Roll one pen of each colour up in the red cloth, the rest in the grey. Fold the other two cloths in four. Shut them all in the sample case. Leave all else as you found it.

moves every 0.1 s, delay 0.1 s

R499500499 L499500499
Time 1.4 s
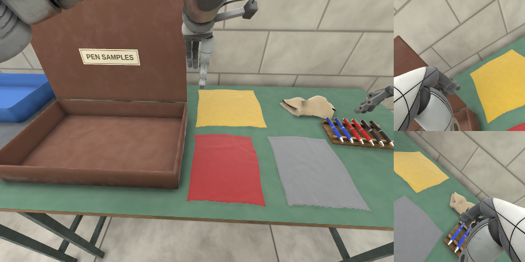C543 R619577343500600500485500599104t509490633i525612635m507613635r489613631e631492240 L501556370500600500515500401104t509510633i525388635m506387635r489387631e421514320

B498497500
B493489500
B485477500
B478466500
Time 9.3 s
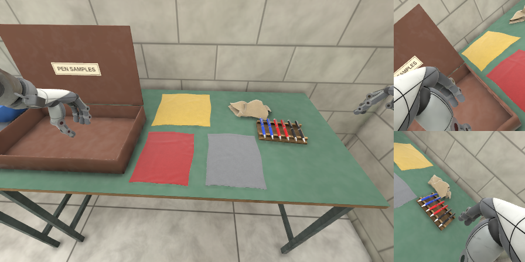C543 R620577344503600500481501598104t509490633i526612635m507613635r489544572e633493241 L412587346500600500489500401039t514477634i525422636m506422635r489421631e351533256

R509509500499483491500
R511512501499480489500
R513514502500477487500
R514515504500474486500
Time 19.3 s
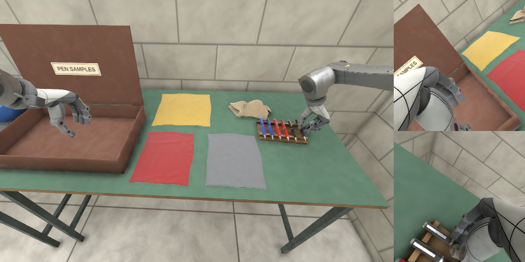C543 R612629396474597503596526489007t517539634i526562635m507562635r489546560e625542320 L412587346500600500489500401039t514477634i525422636m506422635r489421631e351533255

R499490499t500510497
R493485496500497500500t500510497
R486480493500495500500t500510497
R475477489500491499500t500510497
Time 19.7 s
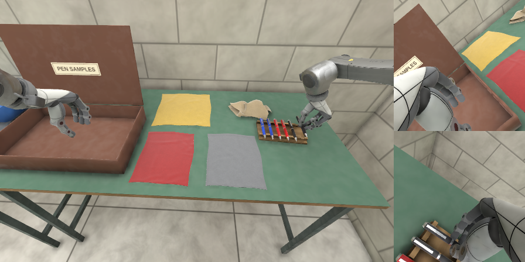C543 R610623395474597502596526492007t517539634i526562635m507562635r489546560e625539319 L412587346500600500489500401039t514477634i525422636m506422635r489421631e351533255

R465479487500488499500t500510497m500496499
R458487487500486499500t500510497
R455496487501485499500t500510496
R453501488501485499500t500510497
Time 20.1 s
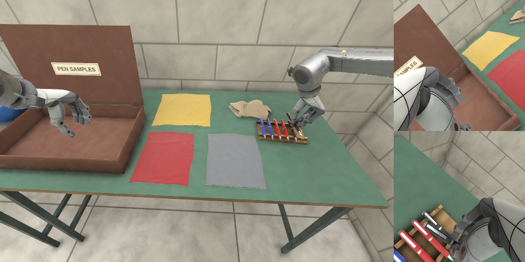C543 R595616390476597499597524509007t517539634i526562635m507562635r489546560e626534318 L412587346500600500489500401039t514477634i525422636m506422635r489421631e351533255

R453501488501485498500t500510497
R453501488501484498500t500510497e486494512
R453501488501484499500t500510497
R452501488501485499500t500510497
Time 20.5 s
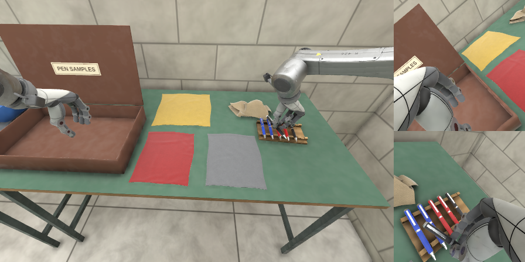C543 R575616384479598496592521532007t517539634i526562635m507562635r489546560e621532321 L412587346500600500489500401039t514477634i525422636m506422635r489421631e351532255

R453502488501485499500t500510497m499495498
R453502488502485499500t500510497
R453501487502485499500t500510497
R453501487501484498500t500510497
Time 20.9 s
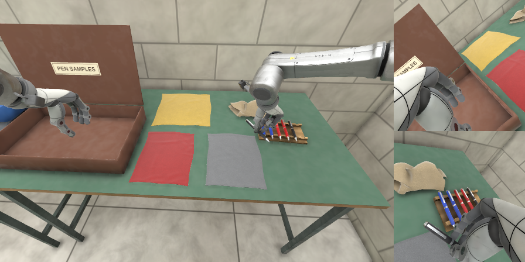C543 R556617378483598494584518552007t517539634i526562635m506562635r489546560e614531327 L412587346500600500489500401039t514477634i525422636m506422635r489421631e351532255

R453502487501484498500t500510497m500496498
R453502488501485499500t500510497
R454501488502485499500t500510497e468498517
R454501488502485499500t499510497
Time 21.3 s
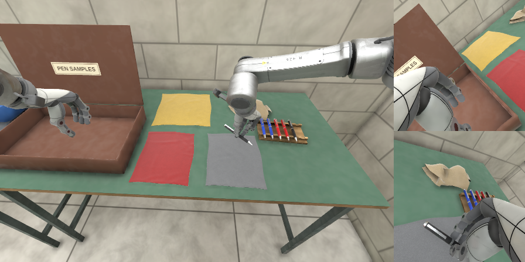C543 R536617373487599492570515570007t517539634i526562635m506561635r489546560e603532334 L412587346500600500489500401039t514477634i525422636m506422635r489421631e351532255

R453501487501485499500t499510497
R453502487501484499500t499510497
R454502487502484499500t499510497
R454501487502485499500t499510497
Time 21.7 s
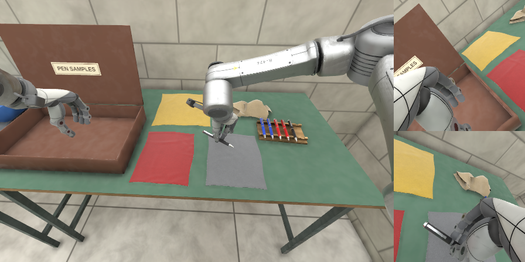C543 R516618367491599492553512584007t517539634i526561635m506561635r489546560e588531341 L412587346500600500489500401039t514477634i525422636m506422635r489421631e352532255

R453501488502485499500t499510497
R453501488502485498500t499510497
R454502487501484498500t499510497
R454502487501484499500t499510497
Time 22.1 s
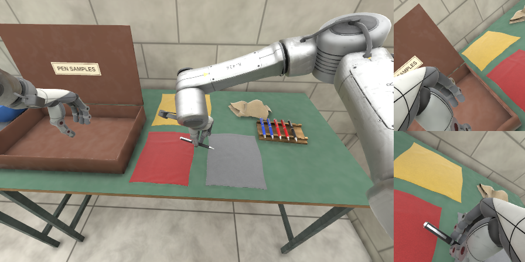C543 R497618362496600493533508594007t517539634i526561635m506561635r489546560e572532345 L412587346500600500489500401039t514477634i525422636m506422635r489421631e352532255

R454502487502485499500t499510497
R456508487502487499500t499510497
R459515487501488500500t499510497
R467520489501491501500t499510497
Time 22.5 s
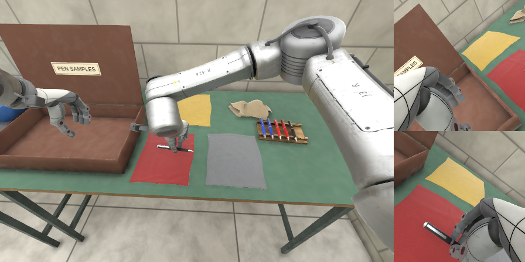C543 R477621356500600494512506599007t517539634i526561635m506561635r489546560e555533346 L412587346500600500489500401039t514477634i525422636m506422635r489421631e352532255

R476522491501495501500t499510497
R484520493500498501500t499510497
R489515495500498501500t499510497
R495507497t499510497
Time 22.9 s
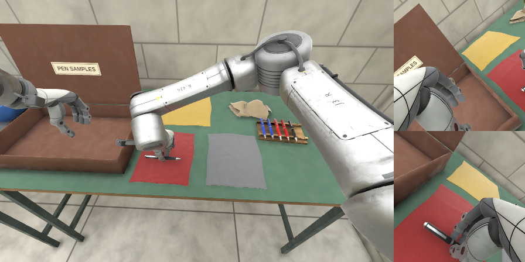C543 R468629352500600494505506600007t517539634i526561635m506561635r489546560e544540346 L412587346500600500489500401039t514477634i525422636m506422635r489421631e352532255

Rt499510497
Rt499510497
Rt499510497
R501501499t499510497
Rt498510497
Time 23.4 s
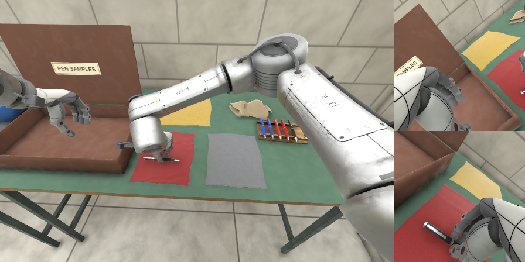C543 R467630352499600495504505600007t517539634i526561635m506561635r489546560e543541346 L412587346500600500489500401039t514477634i525422636m506422635r489421631e352532255

R502501499t498510497
Rt498510497
Rt498510497
R501501499500500499500t498510497
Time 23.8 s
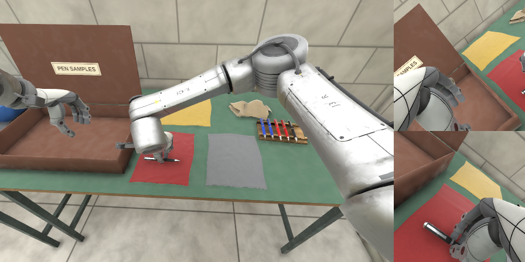C543 R467630352499600495504505600007t517539634i526561635m506561635r489546560e543541346 L412587346500600500489500401039t514477634i525422636m506422635r489421631e352532255

Rt498510497
Rt498510497i499495499
R501502500t498511497m500495498
R501504500t498511497
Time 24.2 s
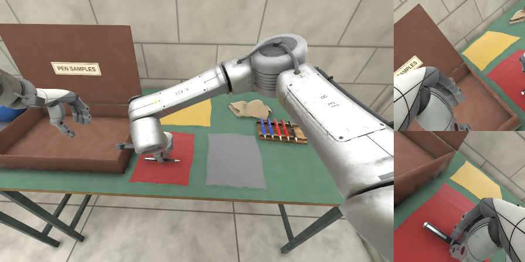C543 R467631352500600495504505600007t517539634i526561635m506561635r489546560e542541346 L412587346500600500489500401039t514477634i525422636m506422635r489421631e352532255

R501507499t498511497
R501508499t498511496
R501508500t498511496
R501508500t498511496
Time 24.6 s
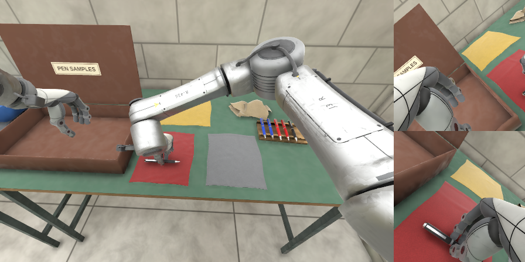C543 R467633352500600494504506600006t517539634i526561636m507561635r489546560e542543346 L412587346500600500489500401039t514477634i525422636m506422635r489421631e352532255

R501506500t498510497i499494498
R501503499t498510497
Rt498510497
Rt498511496i499495498
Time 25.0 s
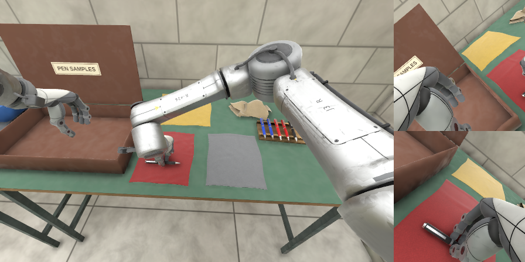C543 R467635352500600495504505600006t517539634i526561636m507561635r489546560e542544346 L412587346500600500489500401039t514477634i525422636m506422635r489421631e352532255

Rt498511496
Rt498511496
Rt498511497
R501499500t498511497
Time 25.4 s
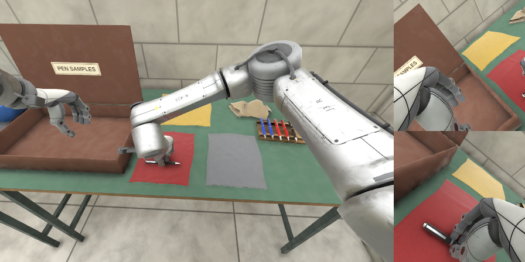C543 R467635352500600495504505600006t517539634i526561635m507561635r489546560e541544346 L412587346500600500489500401039t514477634i525422636m506422635r489421631e352532255

Rt498511497
Rt498511496
Rt498511496
Rt498511496
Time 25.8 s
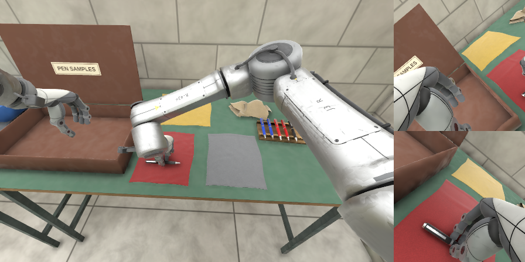C543 R467635352500600495504505600006t517539634i526561635m507561635r489546560e542544346 L412587346500600500489500401039t514477634i525422636m506422635r489421631e352532255

Rt498508498i499496499m500497499
Rt499503500i500499500m500499500
Rt500499500i500501500m500501500
hold
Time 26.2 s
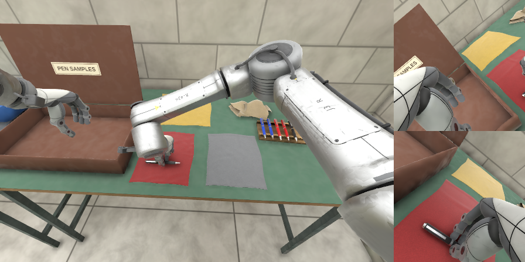C543 R467635352500600495504505600007t516538634i526561636m507562635r489546560e542544346 L412587346500600500489500401039t514477634i525422636m506422635r489421631e352532255

Ri500501500
Rt500497500i500504500m500503500r500499503
Rt499494500i500507500m500506500r500498506
Rt499495500r500497507
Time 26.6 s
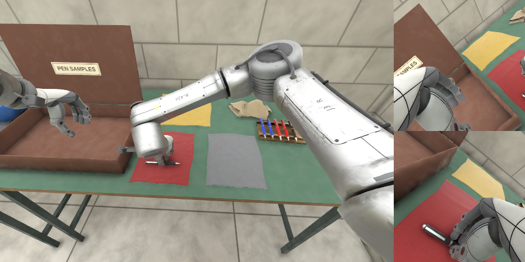C543 R467635352500600495504505600009t516537634i526563636m507563635r489546561e542544346 L412587346500600500489500401039t514477634i525422636m506422635r489421631e352532255

Rm500504500r500498507
hold
Rr500500503
hold
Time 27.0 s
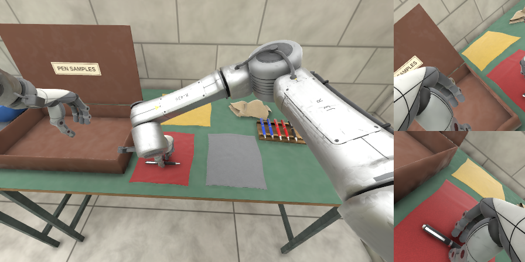C543 R467635352500600495504505600020t516532634i526569636m507569635r489543569e542544346 L412587346500600500489500401039t514477634i525422636m506422635r489421631e352532255

hold
Rr500500501
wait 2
R501495499
R501489499
R501485499
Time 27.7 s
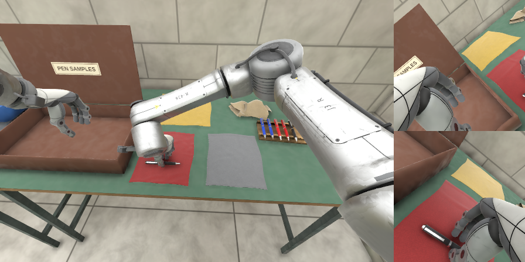C543 R467633352500600495504505600020t516532634i526569636m507569635r489543571e542544346 L412587346500600500489500401039t514477634i525422636m506422635r489421631e352533255

R502484500
R509483502500502500500
R518481506500504500500
R529478510500507500500
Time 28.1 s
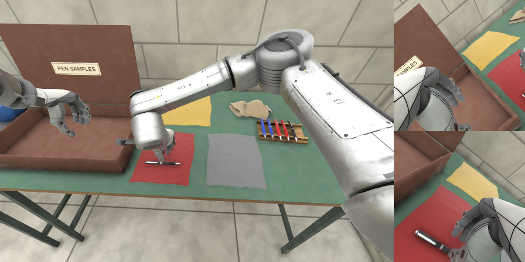C543 R469626353500600495506505600020t516532634i526569636m507569635r489543571e544539346 L412587346500600500489500401039t514477634i525422636m506422635r489421631e352533255

R539478512500510500500
R545484513501514500500
R548492514501517499500
R548497515501518498500
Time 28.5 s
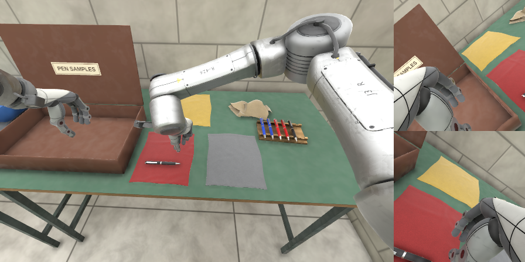C543 R485618359499600496522504597020t516532634i526569636m507569635r489543571e557532346 L412587346500600500489500401039t514477634i525422636m506422635r489421631e351532255

R549499515500518498500
R549499514500517498500
R549499514501517498500
R549499514501518498500
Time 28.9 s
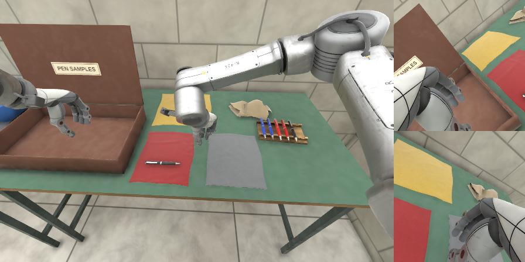C543 R505617366500600496547503588020t516532634i526569636m507569635r489543571e571531345 L412587346500600500489500401039t514477634i525422636m506422635r489421631e351533255

R549498514501518499500
R549498514501518499500
R549499514501518498500
R548499515501518498500e524497491
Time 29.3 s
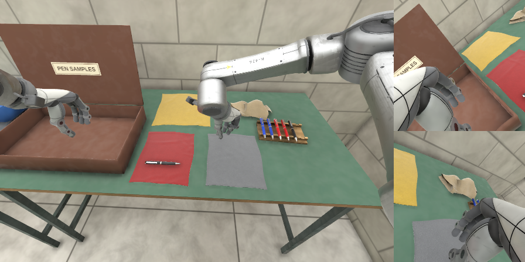C543 R526616373500600498568501573020t516532634i526569636m507569635r489543571e584530342 L412587346500600500489500401039t514477634i525422636m506422635r489421631e351532255

R548498515501518498500
R548498514501517499500
R549499514501517499500
R548498514501518498500
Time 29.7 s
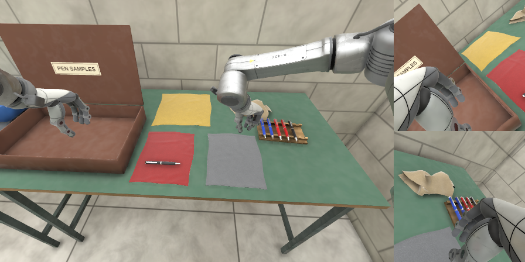C543 R546616380502600499585499553020t516532634i526569636m507569635r489543571e595530338 L412587346500600500489500401039t514477634i525422636m506422635r489421631e351532255

R548498514501518498500
R548499514501518498500
R548499514501518499500
R548498514501517499500
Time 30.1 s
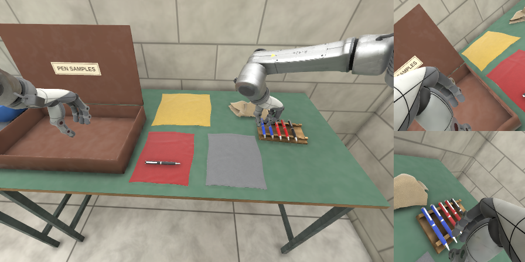C543 R566615388503600499596497529020t516532634i526569636m507569635r489543571e603531334 L412587346500600500489500401039t514477634i525422636m506422635r489421631e351532255

R548499514501517498500
R546503514502518498500
R542508513502517498500
R533518509501513499500
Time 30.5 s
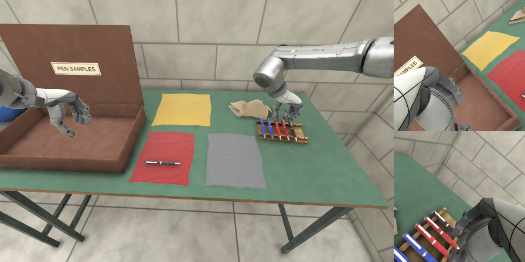C543 R586615395505600499600495503020t516532634i526569636m507569635r489543571e608533332 L412587346500600500489500401039t514477634i525422636m506422635r489421631e351532255

R523524506500509499500
R514524504500506499500
R508518503501504500500
R504510501
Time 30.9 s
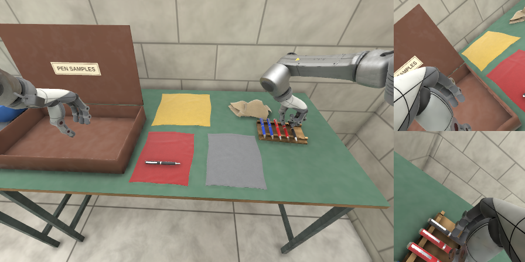C543 R595624398505600498599495490020t516532634i526569636m507569635r489543571e607540333 L412587346500600500489500401039t514477634i525422636m506422635r489421631e351532255

hold
hold
hold
hold
hold
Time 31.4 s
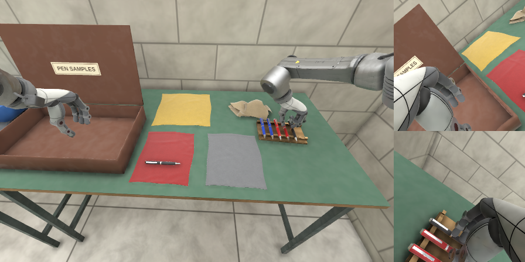C543 R595626398505600499599495489020t516532634i526569636m507569635r489543571e607541334 L412587346500600500489500401039t514477634i525422636m506422635r489421631e351532255

R499501499
hold
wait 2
R500503499i499499500
R500505498t500504499i499497499m500498499r500500499
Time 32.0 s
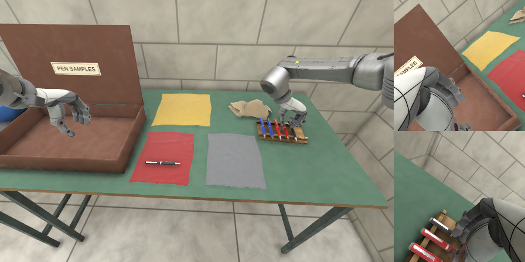C543 R595626398505600499599495489020t516532634i526569636m507569635r489543571e607541334 L412587346500600500489500401039t514477634i525422636m506422635r489421631e351532255

R500507499t500501500i500498500m500499500r501500500
R500507499t500501500i500499500
R500507499t500504499i500498500m500499500r500500499
R501506499t500500501i500499500m500499500r499500500
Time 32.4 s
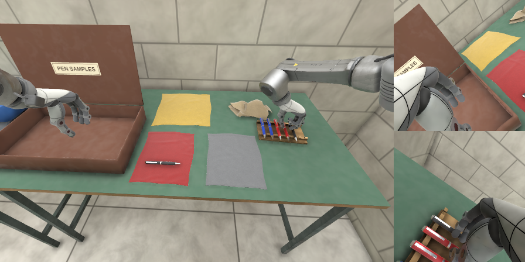C543 R595628398505600499599495489017t516534634i526567635m507568635r490543571e606543334 L412587346500600500489500401039t514477634i525422636m506422635r489421631e351532255

R501506499t500501500
R500507499t500504499i500498499m500498499r500500499
Rt500499500i500501500m500500501r500500501
hold
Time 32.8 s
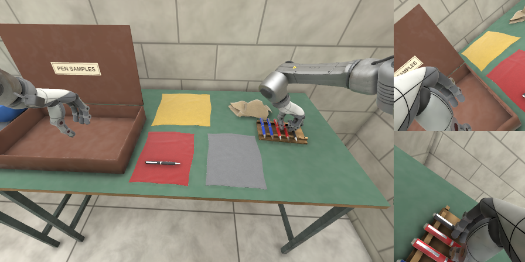C543 R595631398505600499599495489014t516536634i526565635m507567635r489543571e606544335 L412587346500600500489500401039t514477634i525422636m506422635r489421631e351532255

Rt499497501m500501501r500500501
hold
Rt500501500i500499500m500497499
Rt501505500i500495500m500494500
Rt501505500
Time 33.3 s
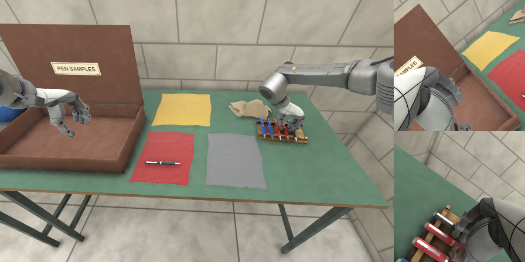C543 R595631398505600499599495489016t516534634i526567635m507566635r489543572e606545335 L412587346500600500489500401039t514477634i525422636m506422635r489421631e351532255

Rt501505500i500495500m500495500
Rt501504500i500495500m500500499
Rt500502499i500499499m500498499
Rt500506498i499497499m500496498r500501498
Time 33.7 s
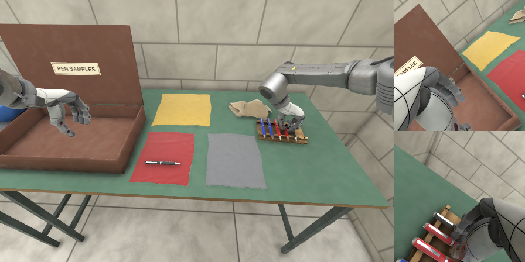C543 R595631398505600499599495489007t517539635i526562636m507562636r489543572e606544335 L412587346500600500489500401039t514477634i525422636m506422635r489421631e351532255

Rt501508497i499496498m500494498r500500497
Rt501508497r500500497
Rt501508497r500500497
Rt500508498r500500497
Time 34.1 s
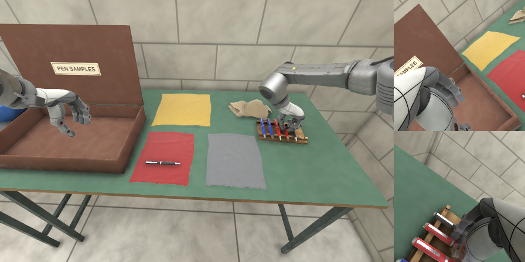C543 R595631398505600499599495489005t517540634i526562635m507561635r489543569e606544335 L412587346500600500489500401039t514477634i525422636m506422635r489421631e351532255

Rt500507498r500500497
Rt500507498r500501497
hold
Rt500507498r500501497
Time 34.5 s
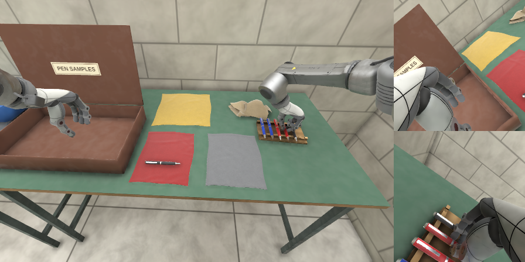C543 R595631398505600499599495489005t517540634i526562635m507561635r489544565e606544335 L412587346500600500489500401039t514477634i525422636m506422635r489421631e351532255

hold
Rt500507498r500501497
R500500499
R500497499
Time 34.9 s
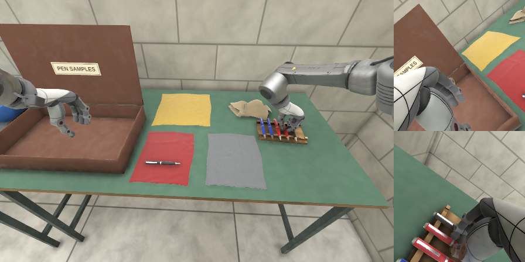C543 R595631398505600499599495489005t517540634i526562635m507561635r489545561e606544335 L412587346500600500489500401039t514477634i525422636m506422635r489421631e351532255

R500493499
R500490499
R500490499
R501490499
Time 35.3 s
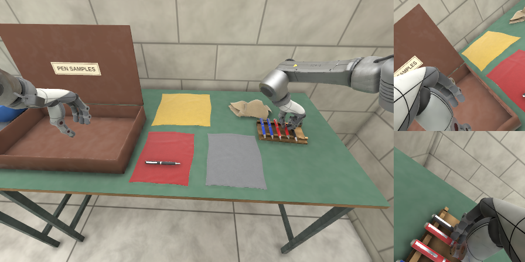C543 R595628398505600499599495489005t517539634i526561635m507561635r489546561e607543334 L412587346500600500489500401039t514477634i525422636m506422635r489421631e351532255

R501491499
R500494499
Rt501508498i499496499r500501499
R500501499t500503499r500501500
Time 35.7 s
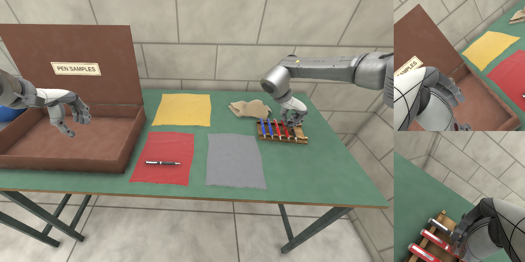C543 R595625398505600499599495489000t518545633i525558634m507557634r489546561e607541334 L412587346500600500489500401039t514477634i525422636m506422635r489421631e351532255

Rt500502499m500499500
Rt499497502i500500501m500500502r500497511
Rt500498502i501498501m500498502
R500501499t498491502i500506501m500508501
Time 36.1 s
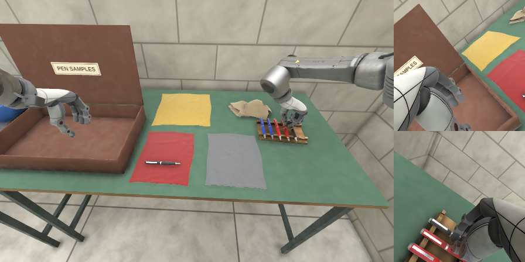C543 R595625398505600499599495489000t518544633i525558635m507557635r489544566e607541334 L412587346500600500489500401039t514477634i525422636m506422635r489421631e351532255

R500503499t498491500i500508500m500510500
R501504499i500508500
R501504499
R500504499
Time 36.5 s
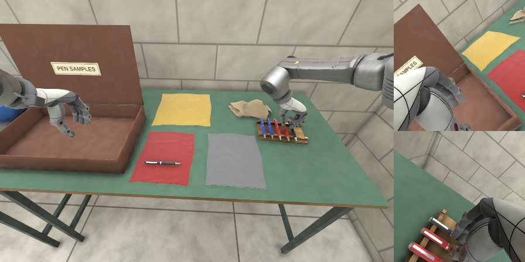C543 R595626398505600499599495489014t516535634i526566636m507566635r489543571e607542334 L412587346500600500489500401039t514477634i525422636m506422635r489421631e351532255

R500504499
R500504499
R501505499
R501506499
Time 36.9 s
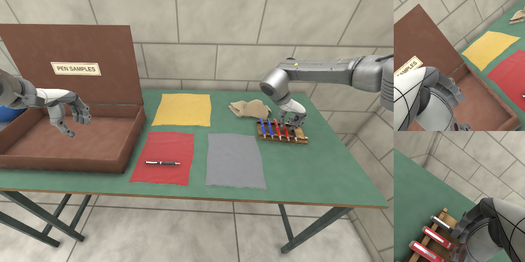C543 R595628398505600499599495489015t516535634i526566636m507567635r489543571e607542334 L412587346500600500489500401039t514477634i525422636m506422635r489421631e351532255

R500506499
R500506499
R500506499
R500507499
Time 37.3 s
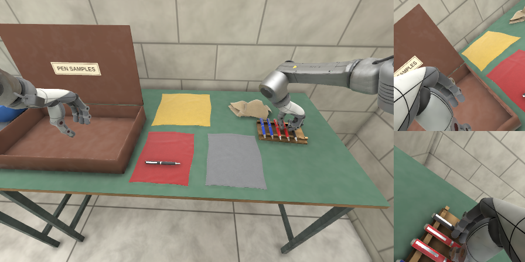C543 R595630398505600499599495489015t516535634i526566636m507567635r489543571e606544334 L412587346500600500489500401039t514477634i525422636m506422635r489421631e351532255

R500507499
R500505499
Re497499502
hold
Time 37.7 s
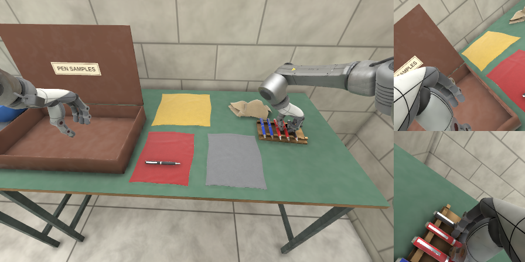C543 R595632398505600499599495489015t516535634i526566636m507566635r489543571e606545335 L412587346500600500489500401039t514477634i525422636m506422635r489421631e351532255

hold
Rm500501500
Rt500503500i500496500m500497500
Rt501504500i500494500m500495500
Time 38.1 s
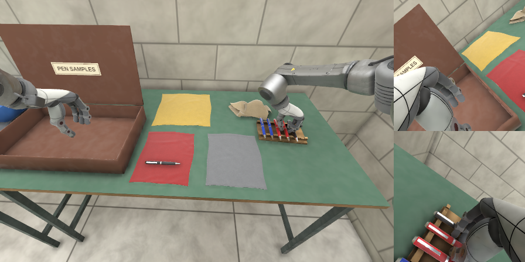C543 R595632398505600499599495489015t516535634i526566636m507566635r489543571e606545335 L412587346500600500489500401039t514477634i525422636m506422635r489421631e351533255

hold
Rt501504500i500499499m500501500
Rt500502499i499497499m500499499
Rt500507498i499495499m500497499r500500498
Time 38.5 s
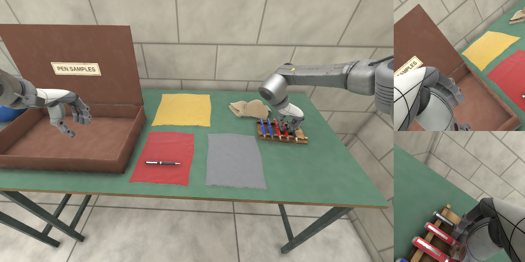C543 R595632398505600499599495489009t516538634i526563636m507563635r489543571e606544335 L412587346500600500489500401039t514477634i525422636m506422635r489421631e351533255

Rt501510497i499493498m500494498r500500497
Rt501510497r500500497
Rt501511497i499493498r500500497
Rt501511497m499495498r500500497
